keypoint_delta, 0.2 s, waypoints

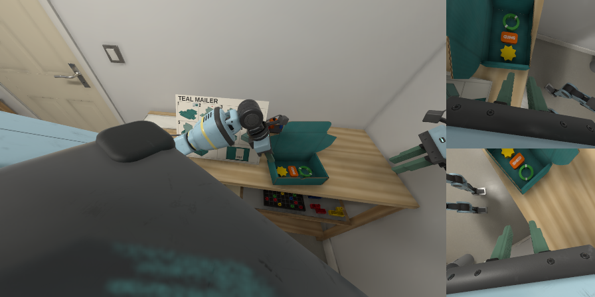R 526 367 261, -28 95 15, 47 1 88, 30. L 183 447 357, 50 86 -9, -12 -3 -99, 24. Base. Head 40 49. Camera 610, 0 75 66, 100 0 0

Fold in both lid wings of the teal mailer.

R501502501 L501501500500499501499499501 B529437601 E499500
